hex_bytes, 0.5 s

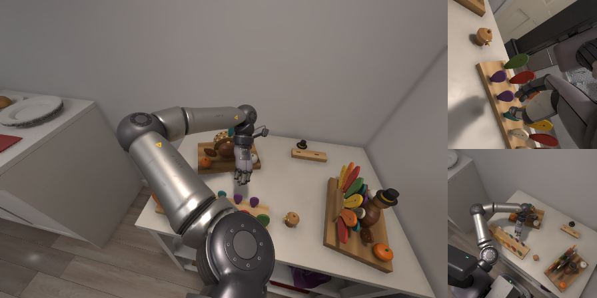R 55 477 342, -18 98 -3, 12 0 -99, 19, tips 13 24 104, 20 55 105, 5 55 106, -9 34 55. Base. Head -78 45. Camera 1455, 0 71 71, 100 0 0

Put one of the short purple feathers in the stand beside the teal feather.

9FBA288488CD736B37C42800800800800800800800800800800800800800800800800800
